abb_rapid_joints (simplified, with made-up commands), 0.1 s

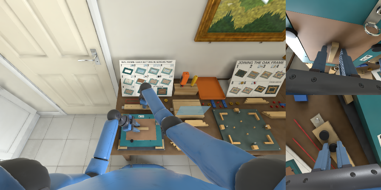R joints -21 35 46 0 -80 -49, 589 -18 19, 1 0 -100, -94 34 -1, 19. L joints -10 -5 100 33 -88 -79, 400 37 44, 0 -55 -83, 100 0 0, 31. Torso joints 713. Base. Head 0 55. Camera 102 0 858, 57 0 -82, 0 -100 0
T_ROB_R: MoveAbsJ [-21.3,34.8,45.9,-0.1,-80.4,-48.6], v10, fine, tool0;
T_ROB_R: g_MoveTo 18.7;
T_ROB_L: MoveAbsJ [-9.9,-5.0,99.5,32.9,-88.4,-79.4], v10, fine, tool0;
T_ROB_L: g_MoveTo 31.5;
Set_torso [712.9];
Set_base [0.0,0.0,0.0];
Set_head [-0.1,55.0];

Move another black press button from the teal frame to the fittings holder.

T_ROB_R: MoveAbsJ [-21.3,34.8,45.8,-0.1,-80.3,-48.6], v10, fine, tool0;
T_ROB_R: g_MoveTo 30.7;
T_ROB_L: MoveAbsJ [-9.9,-5.0,99.5,32.9,-88.3,-79.4], v10, fine, tool0;
T_ROB_L: g_MoveTo 31.4;
Set_base [0.0,0.1,0.0];
Set_head [-0.2,55.0];
